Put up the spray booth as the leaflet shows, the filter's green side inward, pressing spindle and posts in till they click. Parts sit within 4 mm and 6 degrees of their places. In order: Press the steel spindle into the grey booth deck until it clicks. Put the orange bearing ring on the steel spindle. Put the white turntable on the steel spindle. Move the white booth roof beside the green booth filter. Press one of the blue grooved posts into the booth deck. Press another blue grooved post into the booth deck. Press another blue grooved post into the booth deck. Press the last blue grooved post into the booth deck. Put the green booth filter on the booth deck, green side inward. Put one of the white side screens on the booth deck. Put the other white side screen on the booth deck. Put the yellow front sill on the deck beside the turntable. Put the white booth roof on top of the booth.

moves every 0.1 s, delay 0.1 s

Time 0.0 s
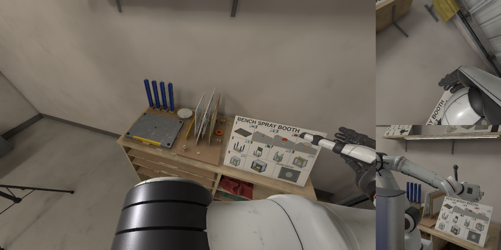C544 R616583323478526594597511520136t521485675i530648677m506649678r482650673l460647646e497545254

hold
R500497500
R500491500e500491500
R500483500e500482500
R501477500e500478500
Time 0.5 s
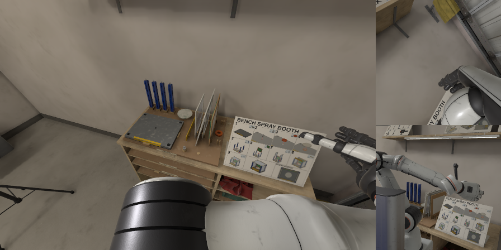C544 R616583323478526594597511520136t521485675i530648677m506649678r482650673l460647646e497547254

R501473500e499480500
R500477500e499481500
R500480501e500480500
R500481501e501479500
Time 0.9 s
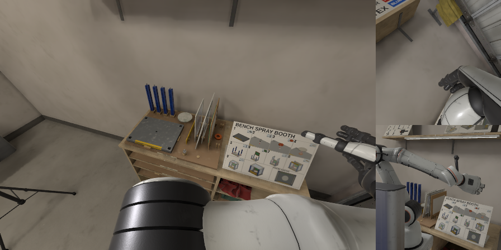C544 R616582323478526594597511520136t521485675i530648677m506649678r482650673l460647646e497547254

R500483500e501478500
R500490500e502483500
hold
hold
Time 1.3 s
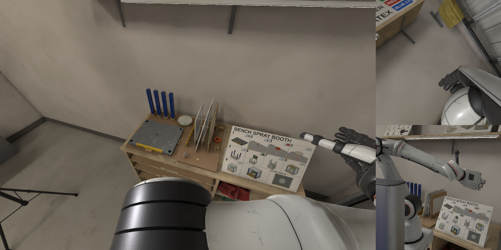C544 R616584323478526594597511520136t521485675i530648677m506649678r482650673l460647646e497546254

hold
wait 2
Ri499500500m500497500
Ri497500500m500473498r500485502l500497502
Ri494500500m501438479r501441491l502469509
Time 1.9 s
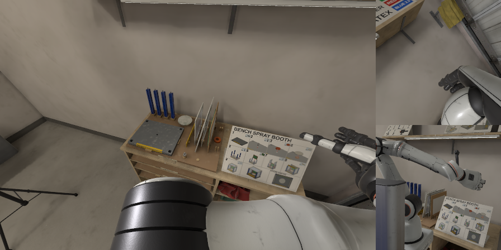C544 R616583323478526594597511520136t521485675i530648677m506648678r482650673l460647646e497545254

Ri493500499m502425446r502417458l509424494
Rm503448440r503433425l510415454
R501500500m502479459r502471437l506449436
Rm501496485l501488453
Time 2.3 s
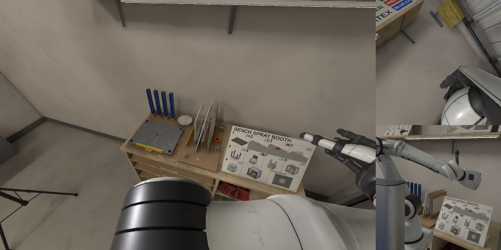C544 R616583323478526594597512520100t521484675i522644678m508566626r484561627l468567636e497546254

Rm500499491l500502483
Ri500501500r501500497l501502492
R502500501500500501500t500506501i500496500l501501495
R504502502499500503500t500511501i500490500
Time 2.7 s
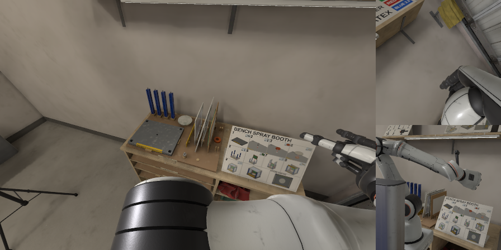C544 R616583323478526594597511520097t521484675i522643678m509562607r486557595l469555588e497545254

R508504503498499506500t500514501i500488500
R511507504497499509500t500513500i500489500
R514511507495499511500t500512500i500488500
R515515511493498514500t500512500i500488500
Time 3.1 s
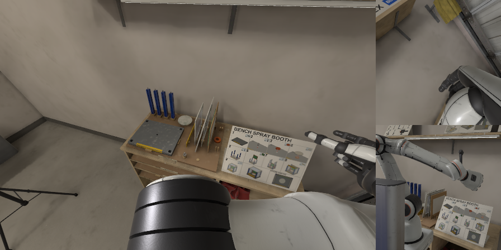C544 R619585324475526593596520520074t522500677i522630678m509562606r486557594l470556585e503542253

R514520515492498517500t500512500i500489500
R511524519490498518500t500511500i500488500
R504527522488497518500t500510500i500488500
R497529525486497517500t500510500i500488500
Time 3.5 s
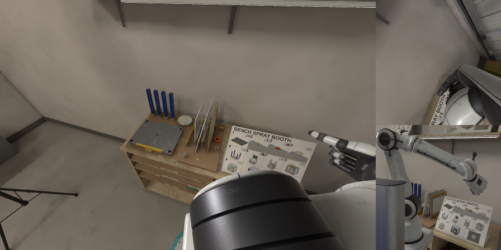C544 R624594330464529589587546520052t522515677i522614678m509562606r486557594l470556585e519536251

R488530527485497515500t500510500i500488500
R479529529484496514500t499510500i499488500
R471527528484496511500t500510500i500488500
R464525527483495509500t500510500i500494500
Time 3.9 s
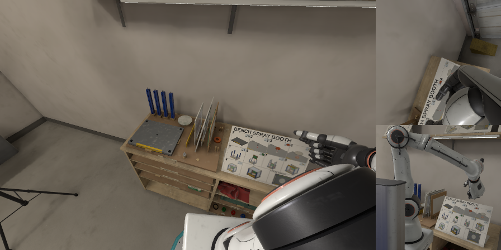C544 R619608341451537579571570511031t521528677i522598678m509562606r486557594l470556585e532533250

R458522525483495507500t500511500i500495500
R454520522483495504500t500503499i500494498m500500499
R450518519484495502500t501513496i502482495m500500496r499501497l500500497
R448517517484495501500t500503500i499500500m500501500r499500500l501500500
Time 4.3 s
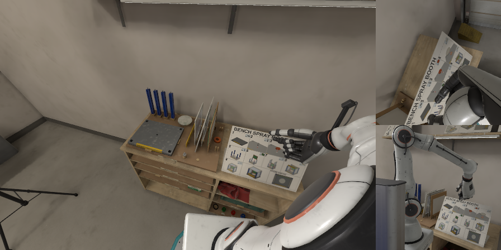C544 R601619352442549565562578497015t521539676i522590678m509562605r486557594l470556585e536533249

R449516515485496499500t500506499i500497499m500501500r500500499l500500499
R448516513486496497500t501515496i502488496m500500497r500501497l500501497
R448517511487496495500t499497501i499504501m500499501r500500501l500500501
R449519511487497494500t499493503i498511503
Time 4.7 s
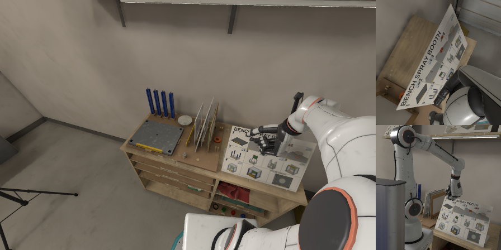C544 R579627358440563548564575482000t522550674i523579675m509562603r486557592l469556582e539533247

R451521510488497493500m500500503l500500502
R452524510489498492500l501500501
R453528510489498490500
R452532510490499488500i500501500m499500500
